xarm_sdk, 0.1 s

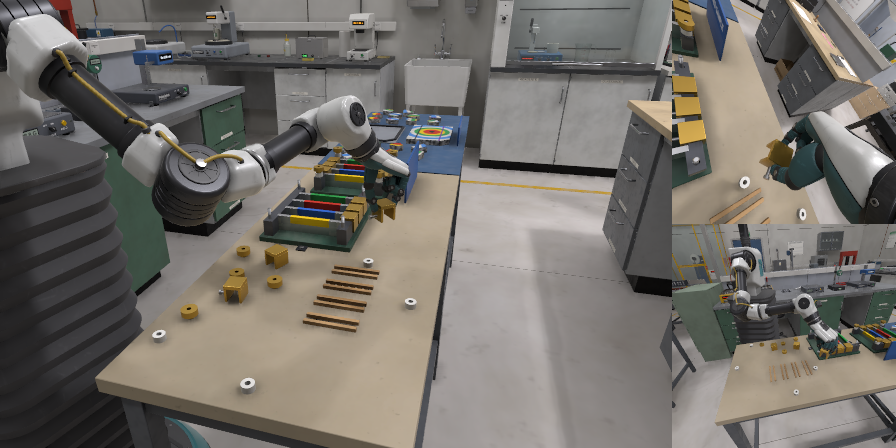R 467 -559 990, 0 0 -100, 85 -53 0, 18, tips 15 24 124, 15 69 125, 7 45 63, -10 43 56, -22 42 51. Base. Camera -361 -970 1381, 76 49 -43, 54 -84 -1
arm.set_servo_cartesian([466.5, -558.8, 990.2, -179.8, 0.1, 58.1])
arm.set_gripper_position(160)
arm.move_thumb(15.1, 23.7, 124.4)
arm.move_index(15.5, 68.5, 125.2)
arm.move_middle(6.7, 45.0, 62.7)
arm.move_ring(-10.1, 43.0, 55.6)
arm.move_little(-22.0, 41.6, 50.5)
base.move(0.0, 0.0, 0.0)

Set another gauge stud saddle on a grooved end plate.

arm.set_servo_cartesian([466.8, -558.0, 991.1, -179.9, 0.1, 58.1])
arm.set_gripper_position(24)
arm.move_thumb(16.3, 37.1, 121.5)
arm.move_index(17.2, 54.7, 121.6)
arm.move_middle(6.8, 44.6, 63.1)
arm.move_ring(-10.2, 43.2, 55.5)
arm.move_little(-21.4, 41.1, 50.9)
base.move(5.7, 3.1, 6.3)
